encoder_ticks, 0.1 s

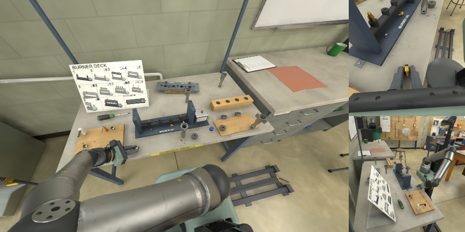R joints -103 50 -45 110 -6 64 -50, 290 292 15, 31 -70 -64, -91 -41 0, 15. Torso joints 433. Base. Camera 5 135 636, 59 -12 -80, -20 -98 0
880,2619,1536,3303,1974,2771,1482,15,433,0,0,2048

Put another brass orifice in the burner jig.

876,2605,1531,3305,1967,2780,1481,0,433,0,0,2048
